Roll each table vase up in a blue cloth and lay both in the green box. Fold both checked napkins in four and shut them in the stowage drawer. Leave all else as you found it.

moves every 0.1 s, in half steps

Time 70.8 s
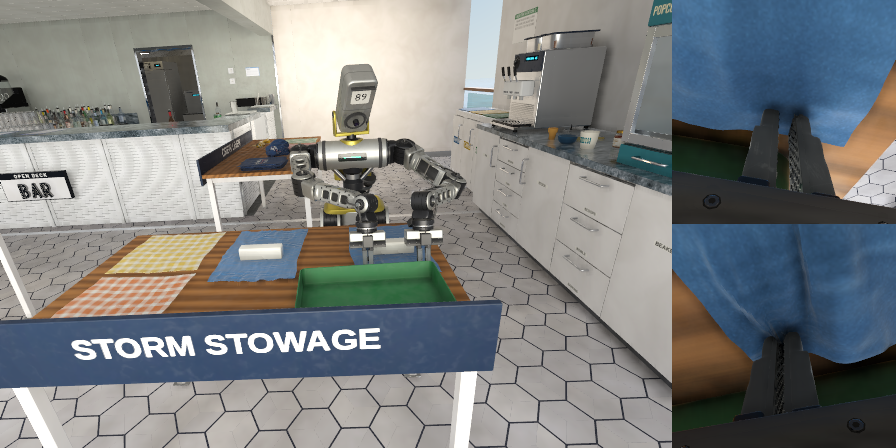C522 R519644497500597474600500499003e468586562 L563644496500597474600500499010e604598570

R504502500500500500497 L496500500
R503502499 L498500499500500500497
hold
hold
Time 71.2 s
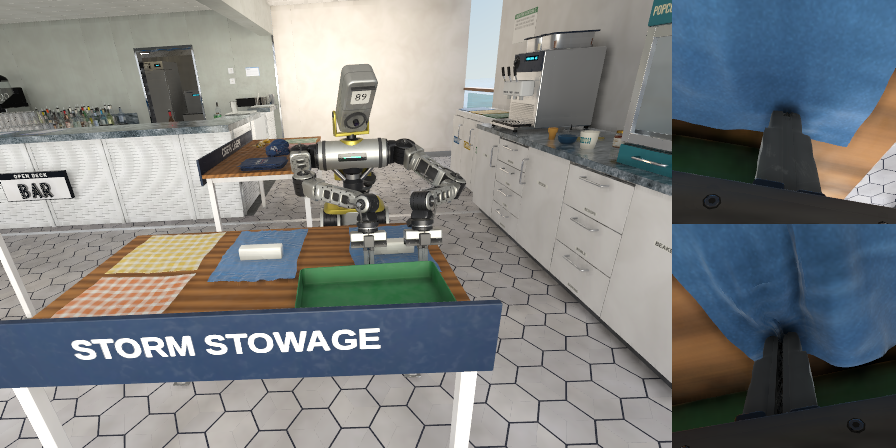C522 R520644497500597474600500499002e469586562 L562644496500597474600500499000e603598569

L513500501500500500540
L525500501500500500540
L519500500500500500536
hold
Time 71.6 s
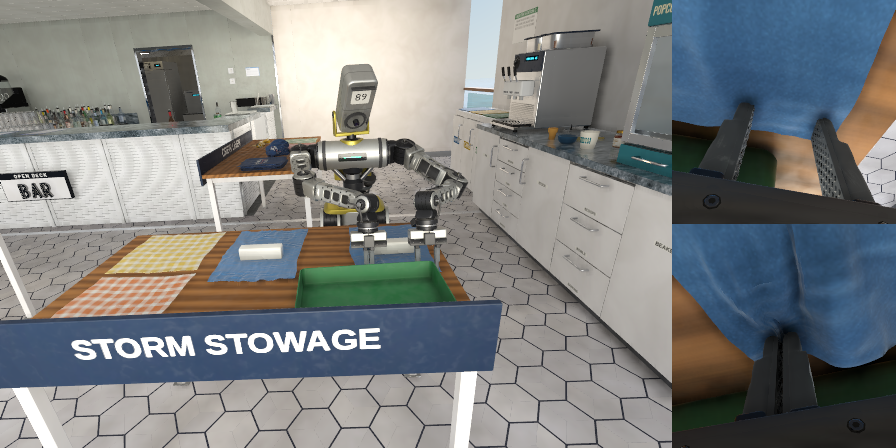C522 R520644497500597474600500499002e469586562 L566644496500597474600500499045e605598570

L500504500
L500508500
hold
hold
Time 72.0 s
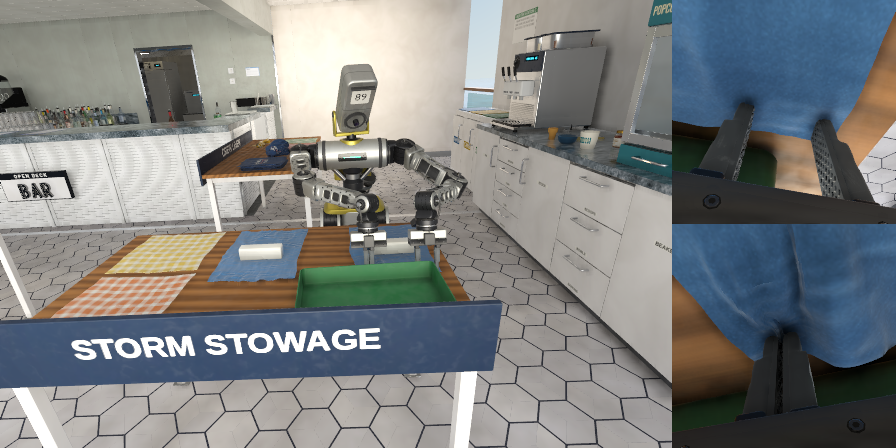C522 R520644497500597474600500499002e469586562 L566644496500596474600500499045e605598571

L498506499502500501493
L496506500
hold
L493506500500500500492
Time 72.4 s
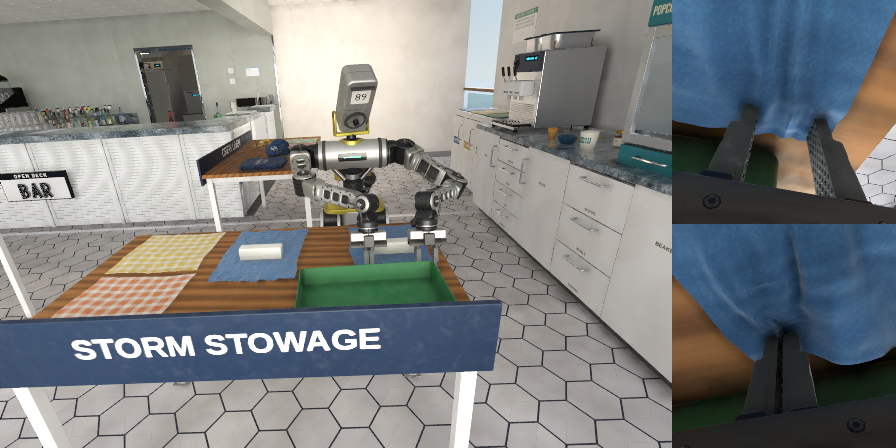C522 R520644497500597474600500499002e469586562 L565644496500597474600500499030e605598570

L493506500
L493506500500500500492
L493506500
L493506500500500500492
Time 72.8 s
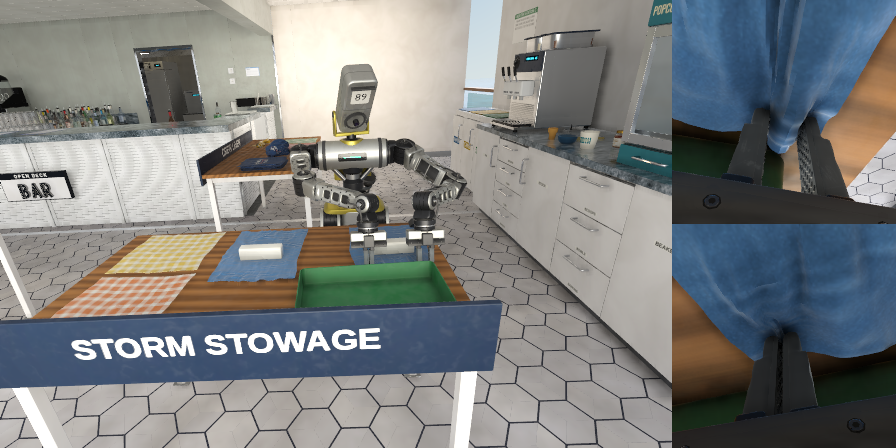C522 R520644497500597474600500499002e469586562 L564644496500596474600500499014e605598570

hold
L496506500502500501494
L495506501
L496506500500500500497
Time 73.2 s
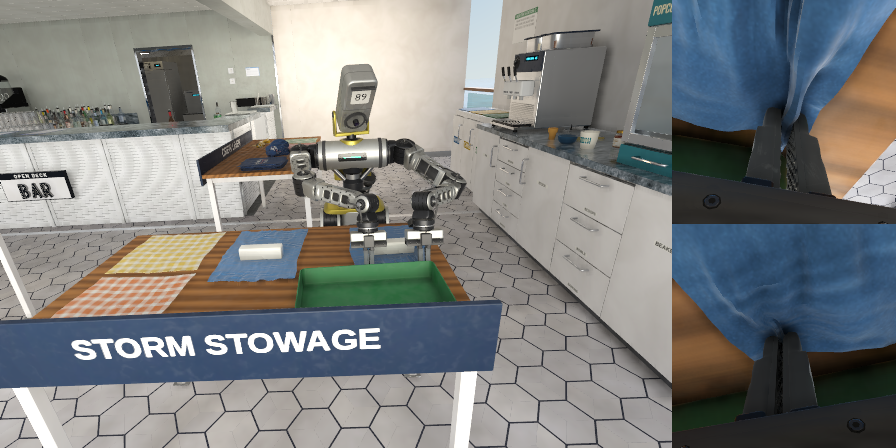C522 R520644497500597474600500499002e469586562 L563644496500597474600500499002e604598570

hold
hold
hold
R501482503 L500484504502500501497
R500462507 L499462509
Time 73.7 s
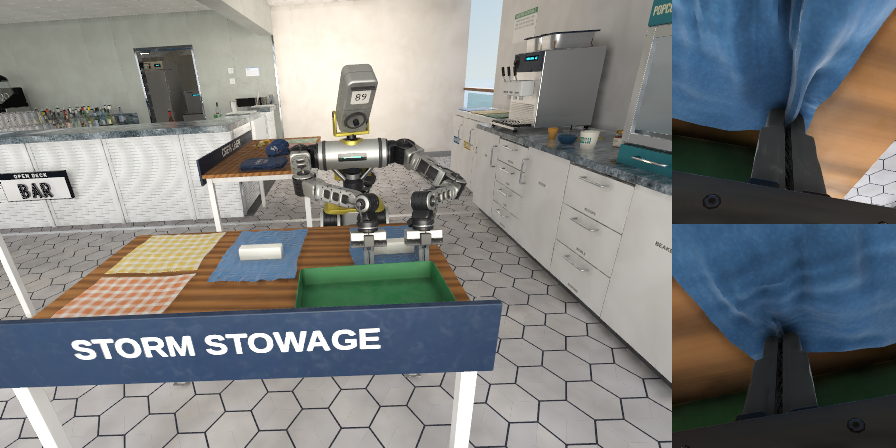C522 R520642498500597474600500499002e468585562 L563643497499597474600500499002e604598570

R498454511 L500450512500500500500e511476497
R499456513 L501454514e514474499
R501456517e481472496 L500456519498500499500e513480501
R500458523498500499500 L500458523
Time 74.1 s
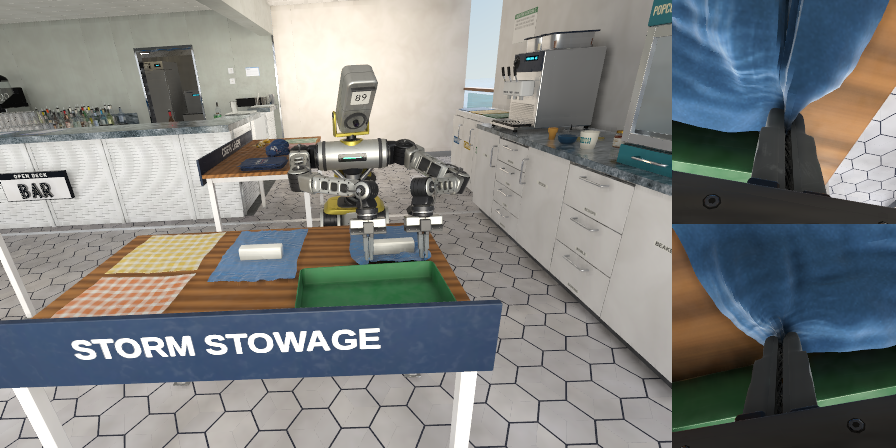C522 R520632501500597474600500499002e465580561 L563632500500596474600500499002e607593570

R500462528497500501500 L500462528497500501500
R499466529496500500500 L500464531496500500500
R501468533496500500500 L501468533496500500500
R499470537496500500500 L500470535496500500500
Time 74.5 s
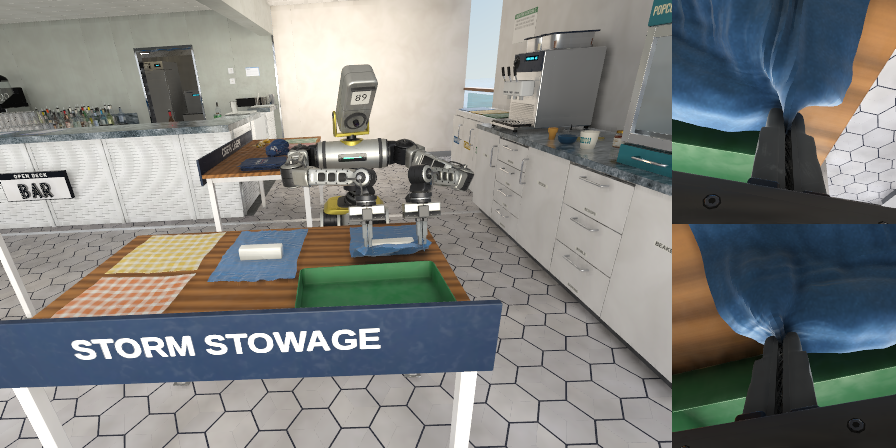C522 R520624507500596471600500499002e458577561 L563624507500596471600500499002e612591572

R500474539495500501500 L501474538493500500500
R501478540493500500500 L499478541493500500500
R500482542493500500500 L499482544493500500500
R499484544493500500500 L499484544493500500500
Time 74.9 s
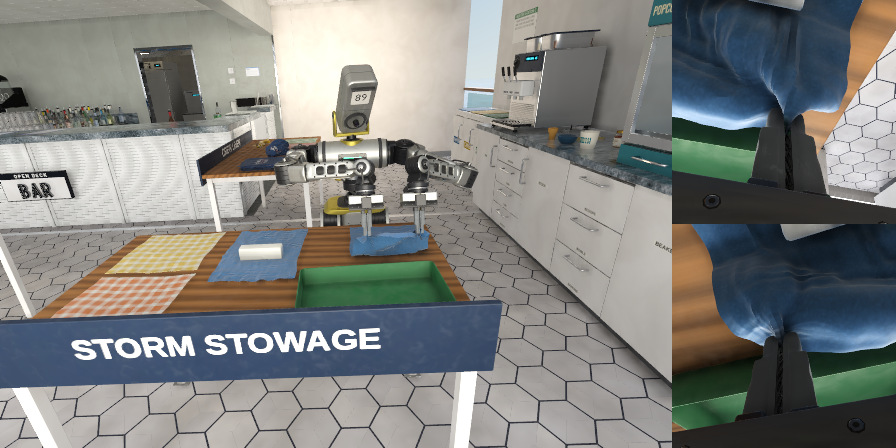C522 R520619516500594465600500499002e453574561 L563619516500594465600500499002e617591577

R498488546491500499500e480486502 L501488545493500500500
R500494547490500501500 L500494547491500499500
R500502547490500501500 L500500547488500500500
R501508545488500500500 L501508545488500500500
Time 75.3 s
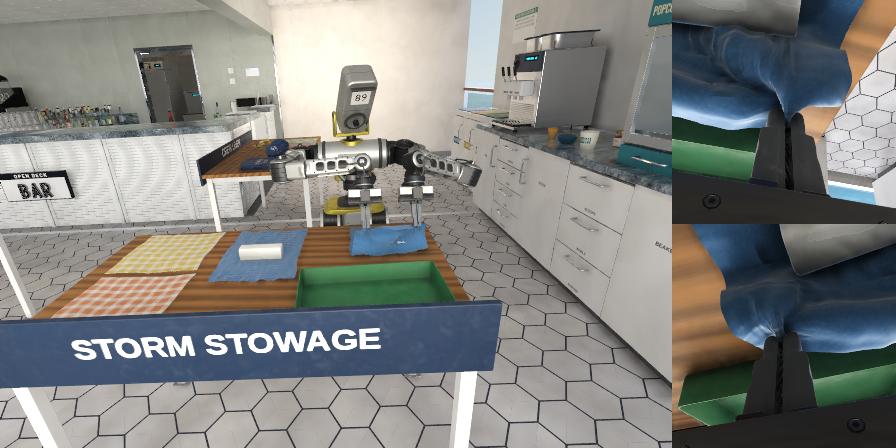C522 R520618527500591458600500499002e449573561 L563617526500591458600500499002e623591582

R499516544487500499500 L499516544488500500500
R500522542488500500500 L500522542488500500500
R501526538488500500500 L501526538488500500500
R500530535490500501500 L501530533488500500500
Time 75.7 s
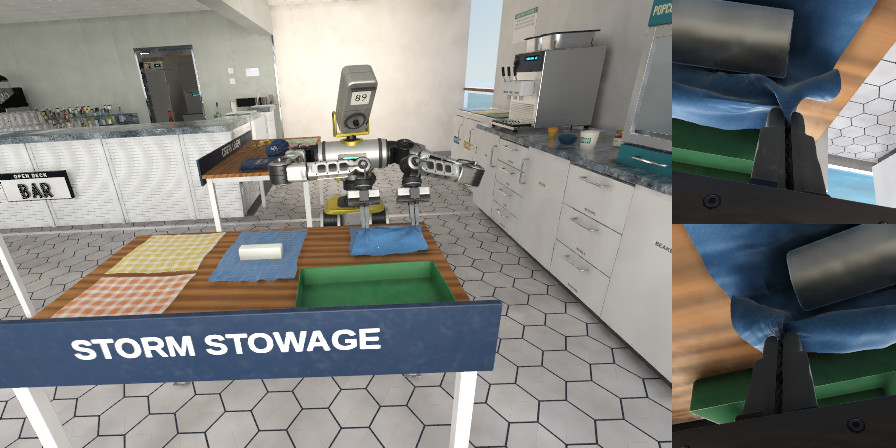C522 R520622536500586449600500499002e448575561 L563622535499586449600500499002e628594589

R500536531490500501500 L500536531491500499500
R501540526493500500500 L501540526493500500500
R500542519495500501500 L499542521495500501500
R501540514496500500500e507516500 L500540516496500500500e509506517
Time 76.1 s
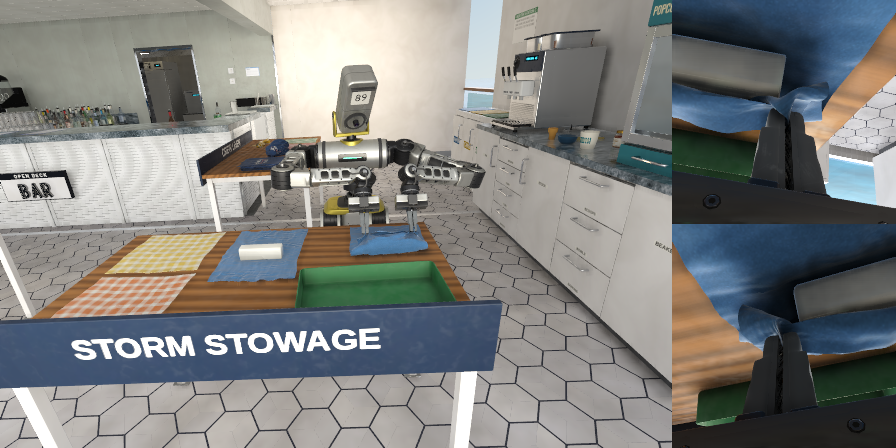C522 R520630542499583444600500499002e450580561 L563630541499583444600500499002e631597595

R499524509 L499526509e507502509
L501514505
R500502500 L503510499503500499500
hold
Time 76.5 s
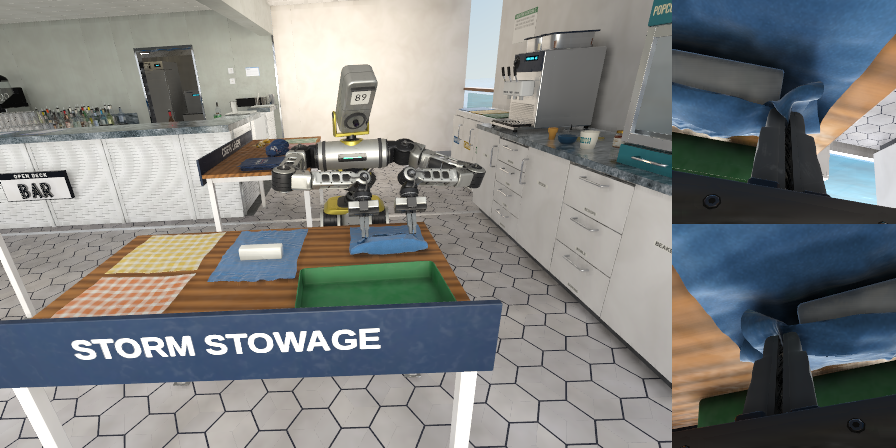C522 R520634543500582443600500499002e450580561 L563632542499581442600501499002e632597596

hold
hold
R499500502499500502500 L503504502507500500500
R495500504499500502523 L506498506510500499523
R490500505 L512496503508500498500
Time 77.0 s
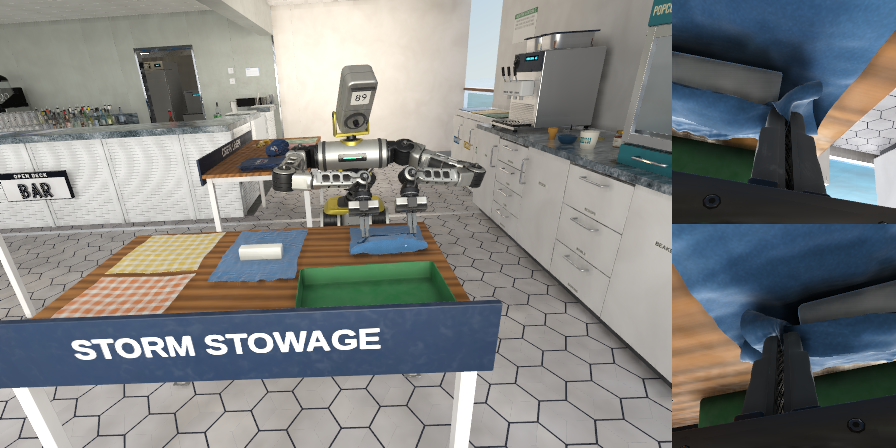C522 R520634544499582443600500499016e450581561 L564632543499583445600501499004e632596596

R484498504500500500519 L517498503505500499531
R486498503 L515500502507500500500
R490496505 L510500503512500500500
R493488515 L505492510516500500500
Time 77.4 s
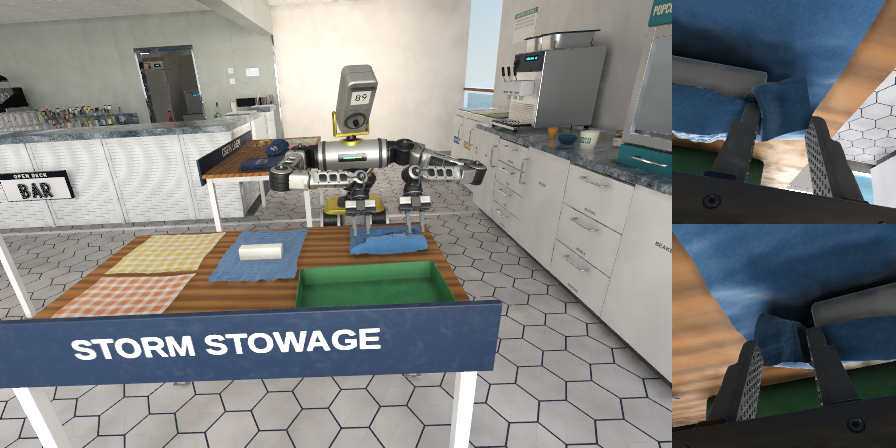C522 R517633545499582443600500499035e447580562 L567632544499587450600500499035e633594597

R496472523500500500510 L502482520523500500505
R492446521 L500470516526502499500
R483428513500498500506 L499460509526506499505
R478448501502488501500 L499458506524506498500
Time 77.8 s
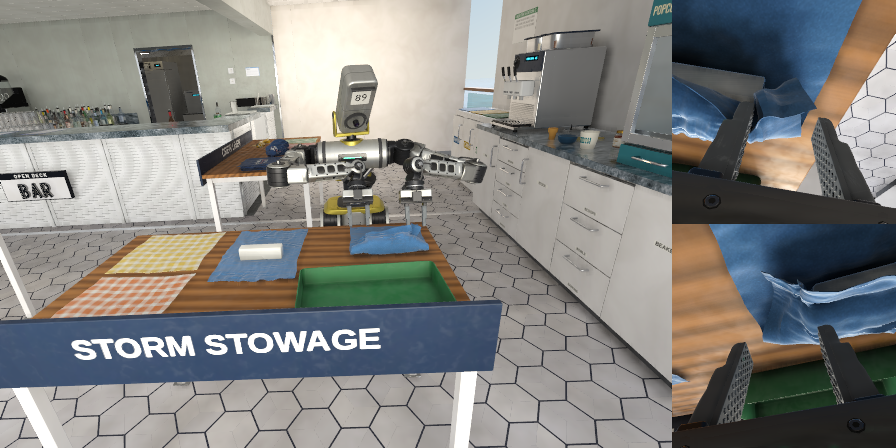C522 R515622549500582443600500500051e445575562 L567626547499594467600500497045e632591593

R480478495503476502505 L497460505523508497504
R480492490505470503500e442490514 L491474499515518498500
R480494490505468503506e445488518 L486492496508528498503
R480494490505468503500 L483500494505532496500
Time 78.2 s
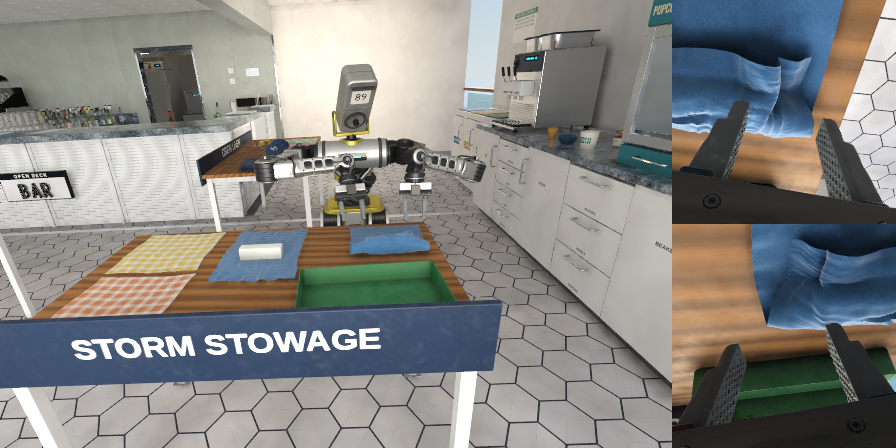C522 R510619547510584446598502521062e434572565 L565620547497598479599499483052e629589588

R480494490506470501506 L482500491503532495504
R480494490506470501500 L482498491503532495500
R479494492505468503505 L484500492505532496504
R480494490505470503500 L484500492504532498500
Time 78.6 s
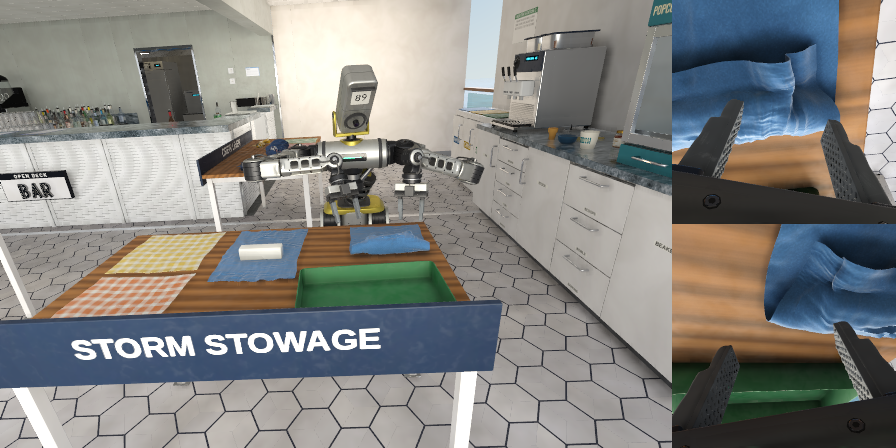C522 R506617545521586454590502544073e422572570 L561620545496598483591497459060e625590584

R480494490505470503506 L484500492502532497504
R477494491505468503500 L484498492503532495500
R476494493505468503506 L482498491505534496503e487486483
R479494492505470503500 L482500491504532498500e490482485
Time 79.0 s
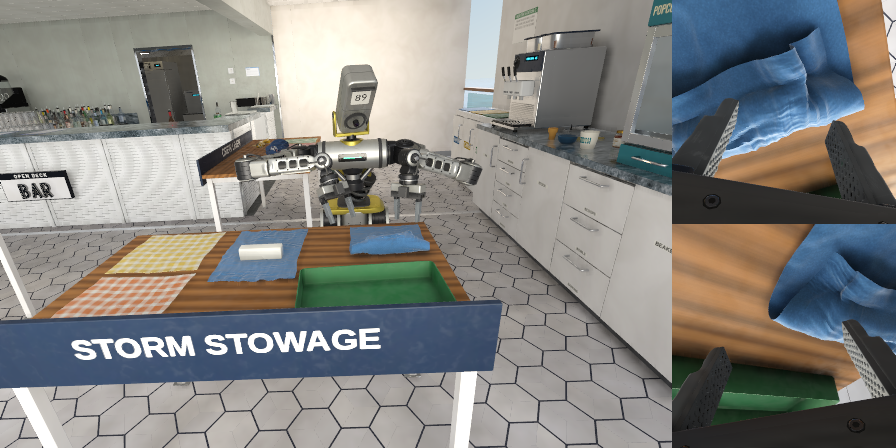C522 R501616544529589464577501564085e414573576 L557620544495599487578496437067e622589580

R479494492505470503505 L484500492502532497504
R479492492505468503500 L484498492503532495500e484492484
R478492494503468502500 L483498494505532496504e486482485
R480498498503470502500 L484500492504532498500e489480487
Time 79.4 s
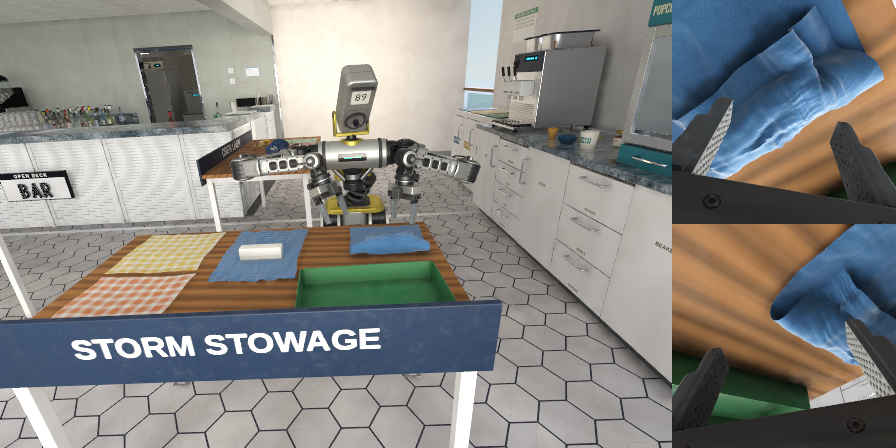C522 R496614542535590474560500580090e410573580 L553619542495599491560496420075e619585576

R483502501502472501500 L484498492502532497504e483494485
R485500502500472500500 L484498492503532495500e480498483
R485500502500472500500 L484500492505532496503
R485500502500472500500 L484500492504532498500e485488486
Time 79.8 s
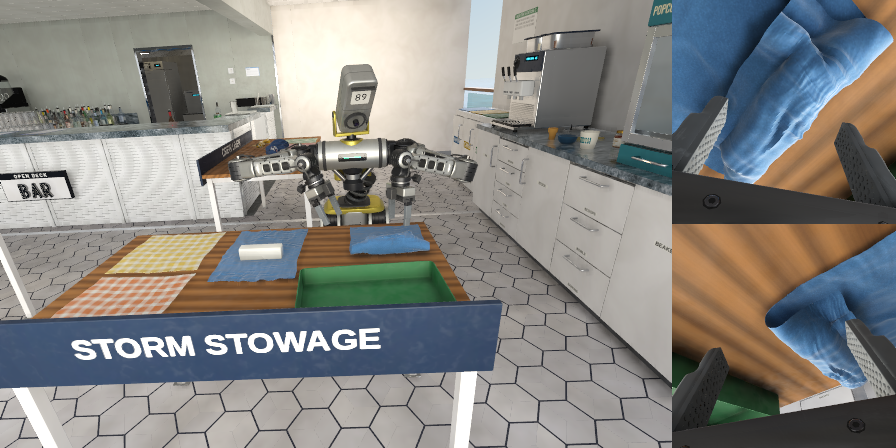C522 R493614542539591483541499591090e407574582 L550619541496600495538497407082e614584573

R485500502500472500500 L484498492502532497504e487478487
R484500504499472502500 L485498493502532497500e480482486
R485500502499474502500 L484498492505532496504e479492485
R490500501500484500500 L484500492505532496500e479494485
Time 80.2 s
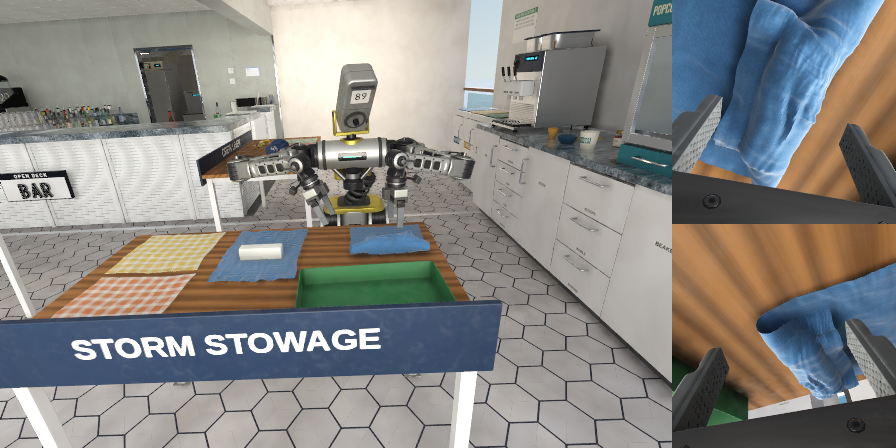C522 R489614543541591491521500598090e405575584 L546619539498600498514499401090e610581570

L486498492502530497500e484486488
Re500498500 L493498496501518498500
hold
hold
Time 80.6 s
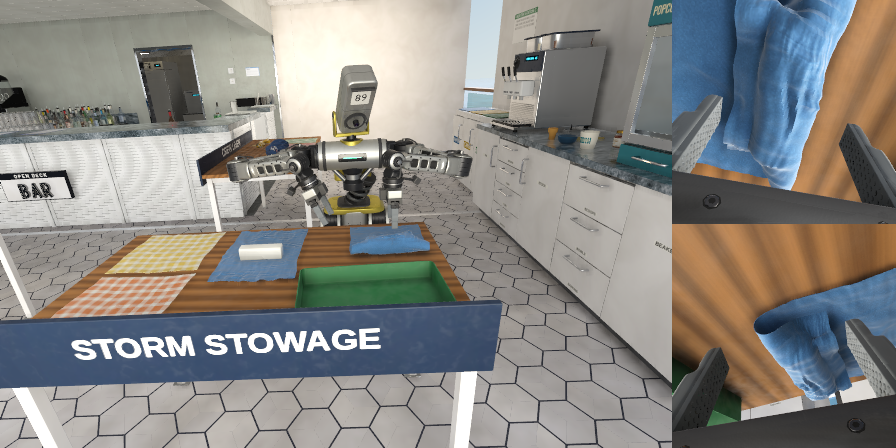C522 R489614543542591492518500598090e405575584 L544618538500600500499500400090e608578568

L500502500500500500500
hold
L498506499500498500500
L495542497500492500500
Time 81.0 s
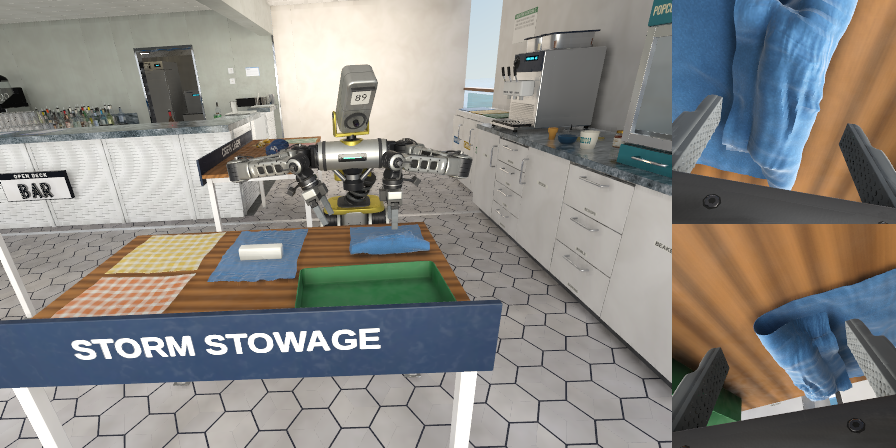C522 R489614543542591492518500598090e405575584 L544620538500600500500500400090e608579568

L493578496500488500500
L495572497500492500500
L498550499
R500500500 L500540500
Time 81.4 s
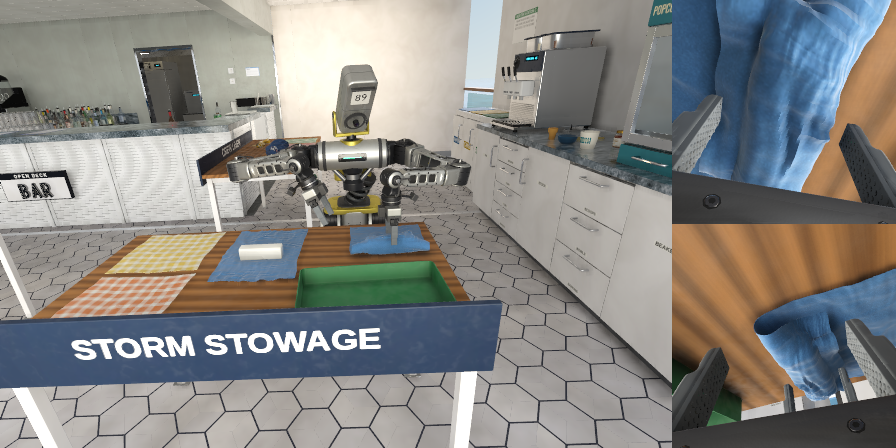C522 R489614543542591492518500598090e405575584 L543635537500600500505500400090e608586569

L503536499
L500522500
hold
L500500500
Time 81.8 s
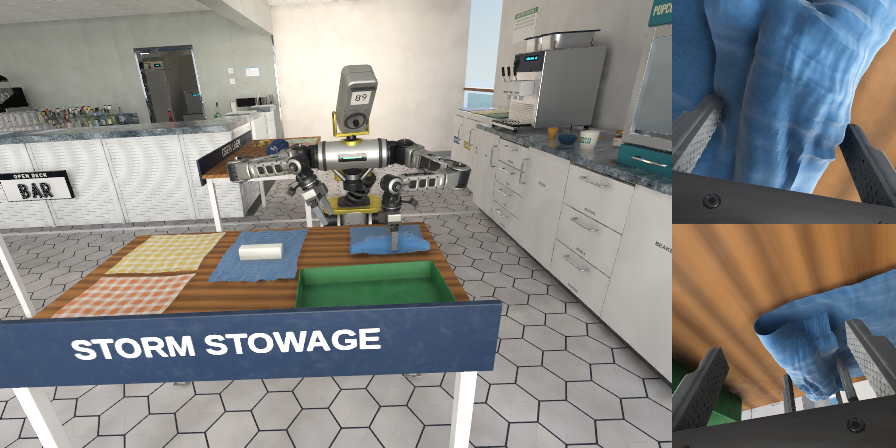C522 R489614543542591492518500598090e405575584 L543639537500600500505500400090e608588569

L500500500500500500497
hold
L500500500500500500497
hold
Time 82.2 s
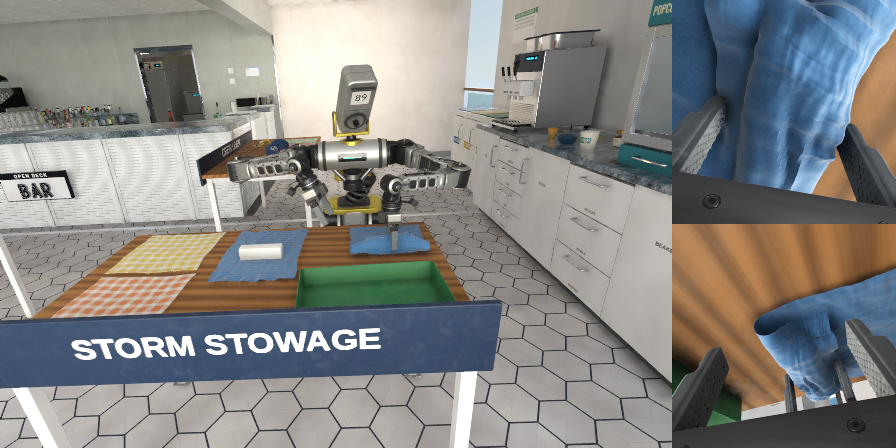C522 R489614543542591492518500598090e405575584 L543639537500600500505500400084e608588569

L500498500500500500497
hold
L500500500500500500497
hold
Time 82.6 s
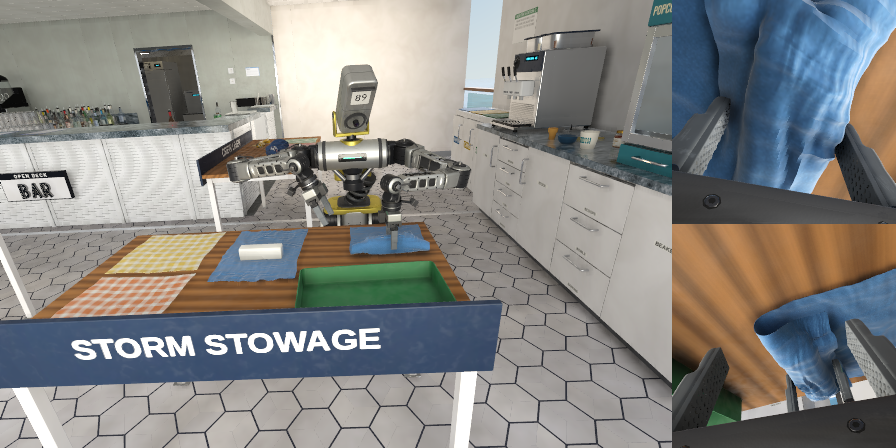C522 R489614543542591492518500598090e405575584 L543638537500600500505500400078e608588569

L500500500500500500497
hold
L500500500500500500497
hold
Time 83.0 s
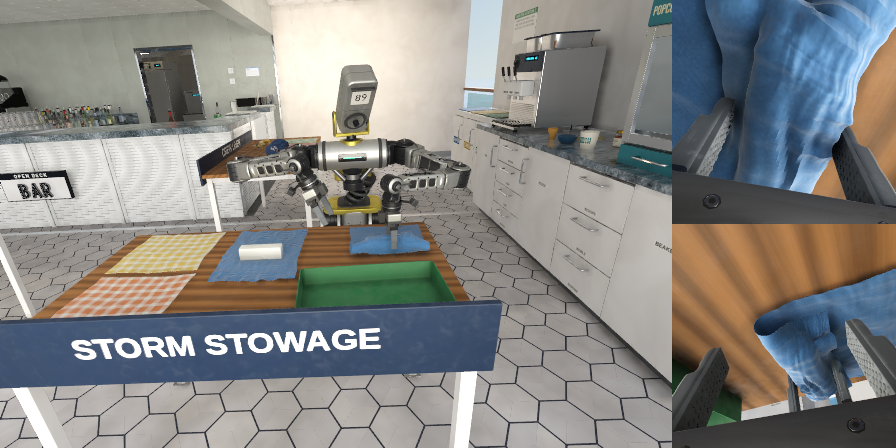C522 R489614543542591492518500598090e405575584 L543638537500600500505500400072e608588569

L500500500500500500497
hold
L500500500500500500497
hold
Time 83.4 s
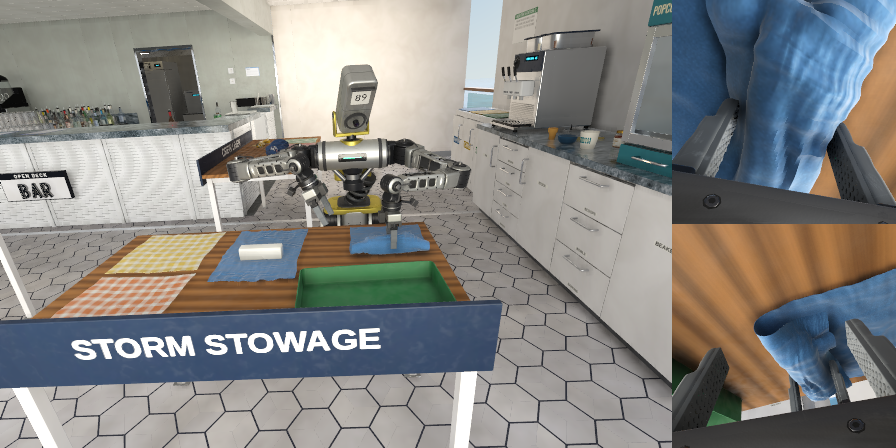C522 R489614543542591492518500598090e405575584 L543638537500600500505500400066e608588569

L500500500500500500497
hold
L500500500500500500497
hold
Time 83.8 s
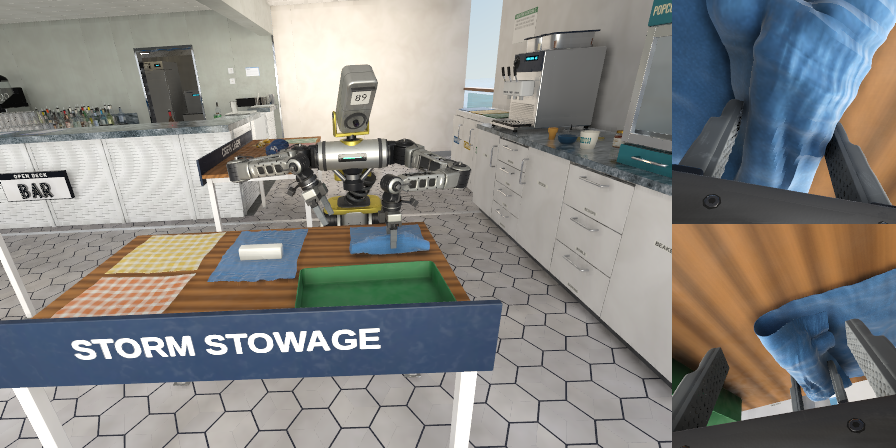C522 R489614543542591492518500598090e405575584 L543638537500600500505500400060e608588569

L500500500500500500497
hold
L500500500500500500497
hold
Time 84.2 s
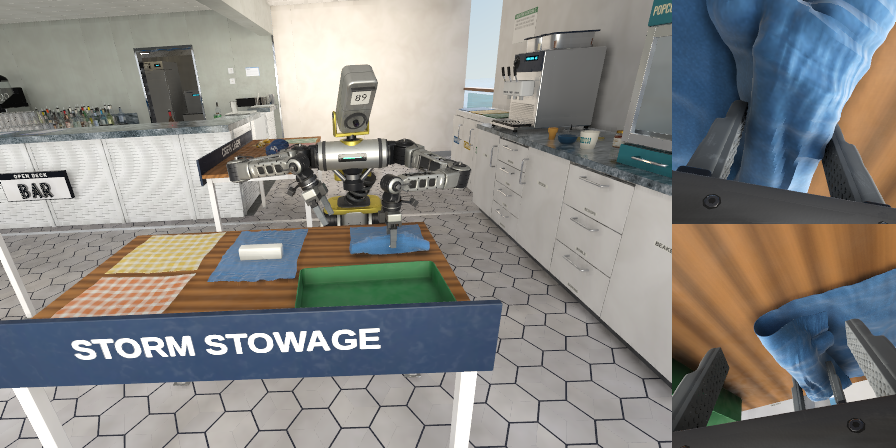C522 R489614543542591492518500598090e405575584 L543638537500600500505500400054e608588569

L500500500500500500497
hold
L500500500500500500497
hold
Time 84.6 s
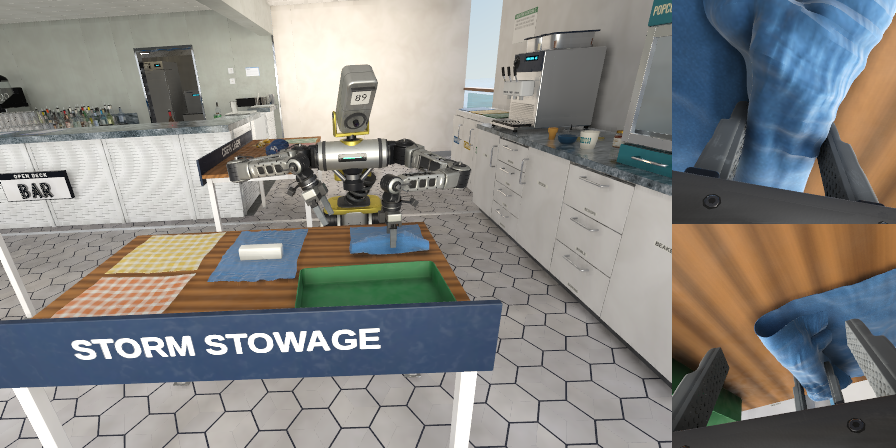C522 R489614543542591492518500598090e405575584 L543638537500600500505500400048e608588569

L500500500500500500497
hold
L500500500500500500497
L500500500500500500497
L500500500500500500497
hold
L500500500500500500497
L500500500498500499497
L501498498488500500497
L499496497477502500500
L499494497472502500497
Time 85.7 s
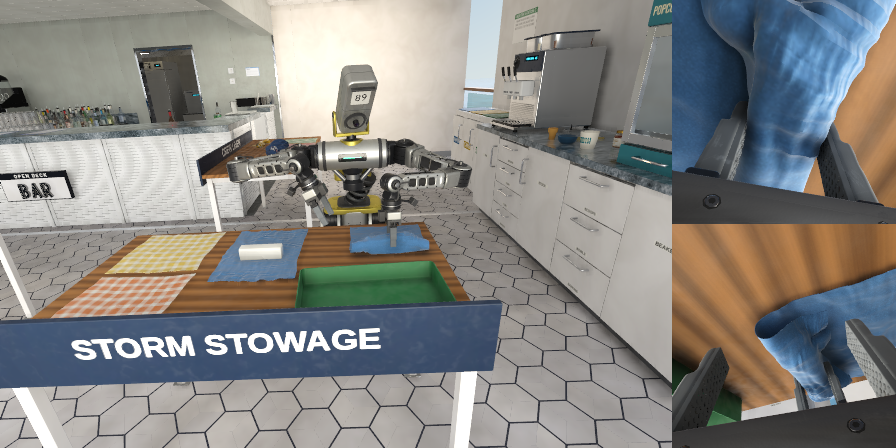C522 R489614543542591492518500598090e405575584 L543638537500600491505491401048e609588570

L500494496473500498500
L500496496471500499497
L500496496471502499497
L500496496473500498497
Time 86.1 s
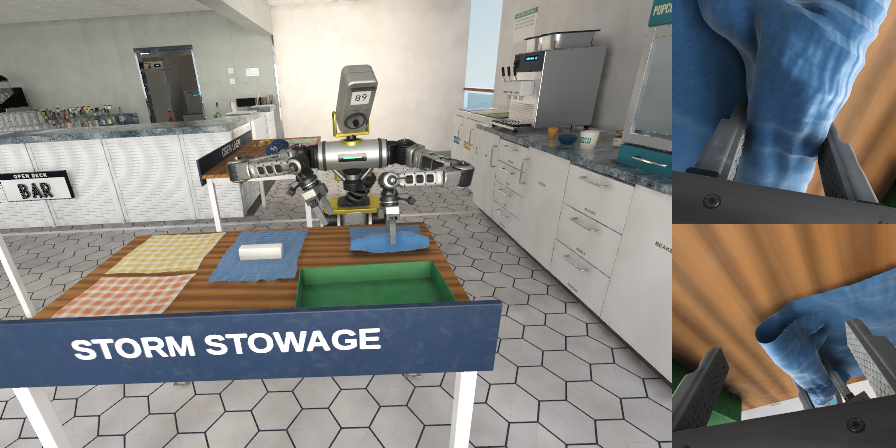C522 R489614543542591492518500598090e405575584 L543637536501595469504469405048e612588572

L500496496473500498497
L499496497472502500497
L499496497472502500497
L500496496471500499497
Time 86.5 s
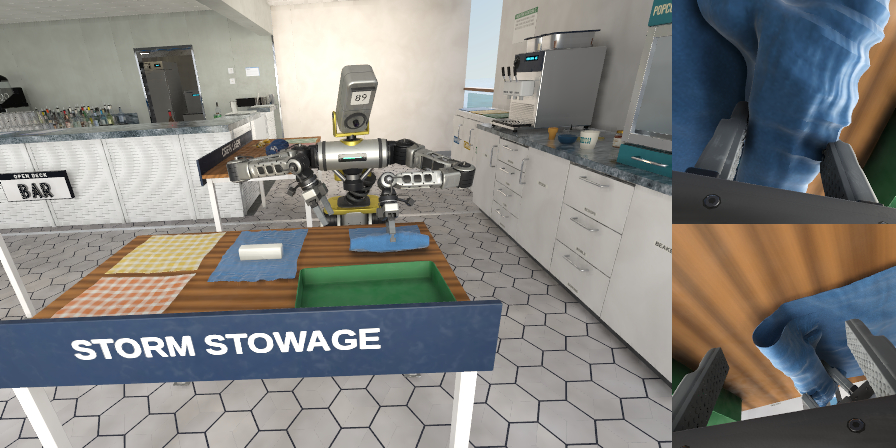C522 R489614543542591492518500598090e405575584 L543636535501587450503450413048e614589573

L500496496472500497497
L499498497473502498497
L499498497472502500497e502506504
L502498497472500500497
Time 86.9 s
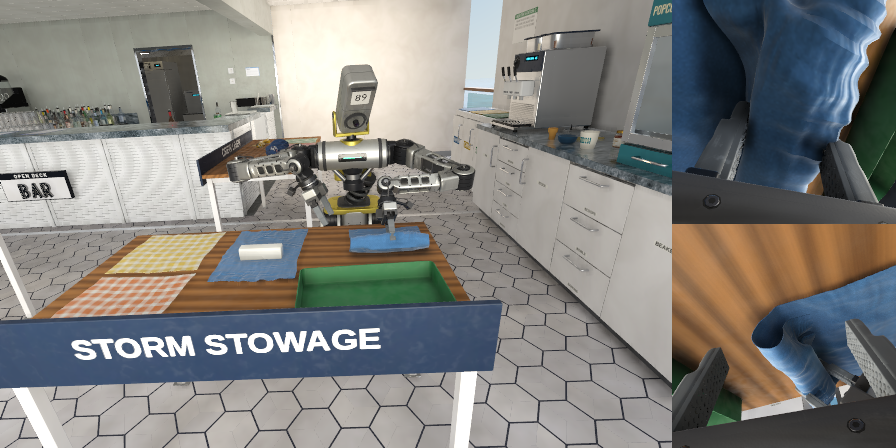C522 R489614543542591492518500598090e405575584 L543636535502574433502433426048e614591574

L500498496471500499497
L499498497471502499497
L499498497474502501497
L499498497484500500500
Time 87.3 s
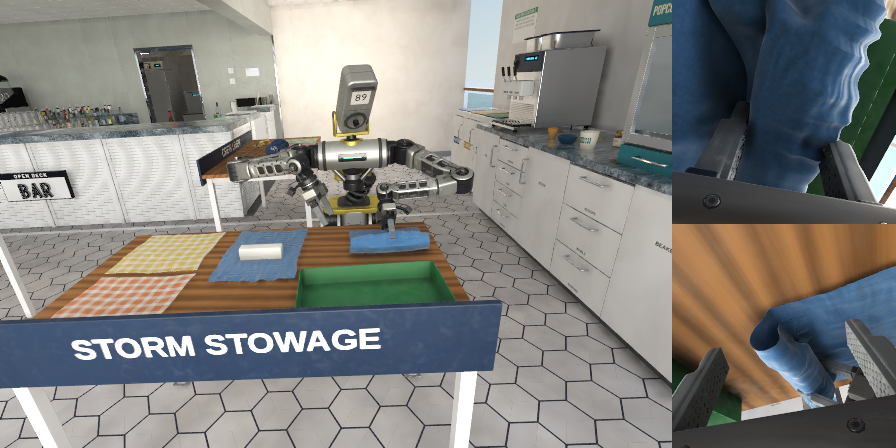C522 R489614543542591492518500598090e405575584 L543636534501558419501419442048e614595575

hold
hold
hold
L500498500500500500510
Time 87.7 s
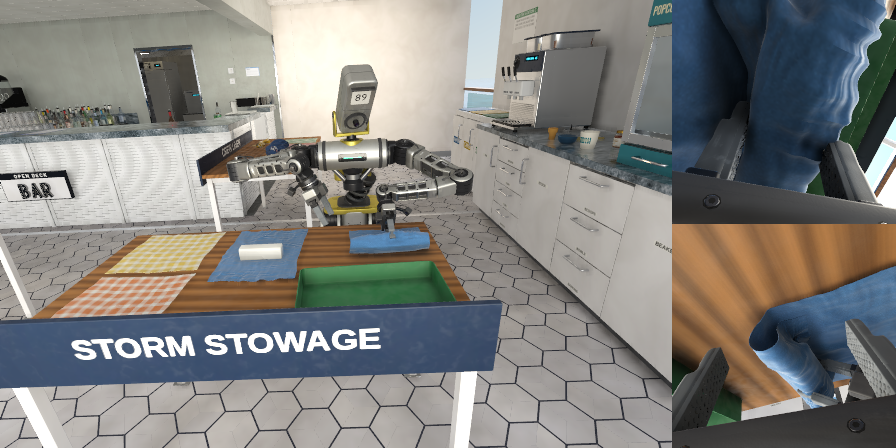C522 R489614543542591492518500598090e405575584 L543636534502556417501417444048e614596575

hold
hold
hold
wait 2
L500498507500500500508
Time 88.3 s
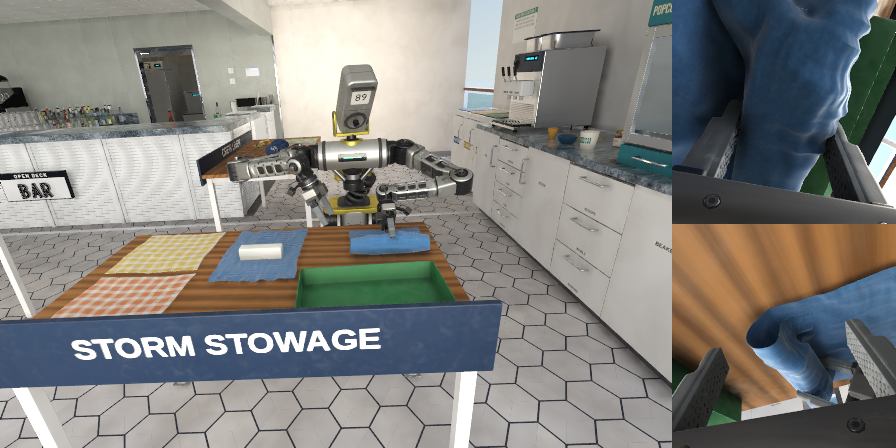C522 R489614543542591492518500598090e405575584 L543635534502556417501417444059e614595575

L500492519502500501500
L500488528509500501515
L500486531516500500500
L501490526523500500513
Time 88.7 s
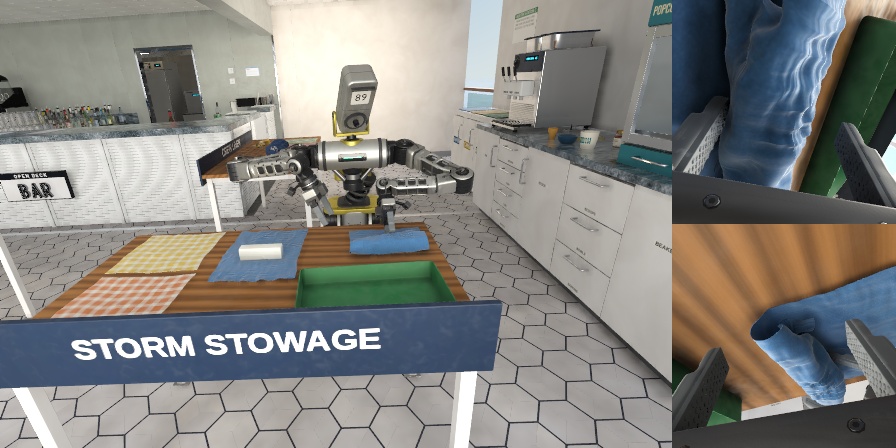C522 R489614543542591492518500598090e405575584 L543633540501563422501422437094e614594575

L500492516528500500500
L499496506532500501505
L500500500535500500500
L500504496535500500500e501474494
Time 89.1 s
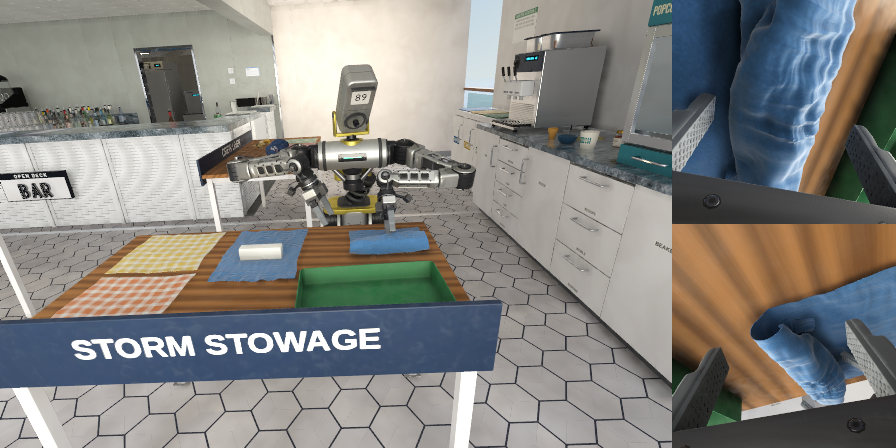C522 R489614543542591492518500598090e405575584 L543632541501578438501438422099e615591574

L500506493534500502500
L500506493532500501500
L500508496532500501500
L499510495531500502500
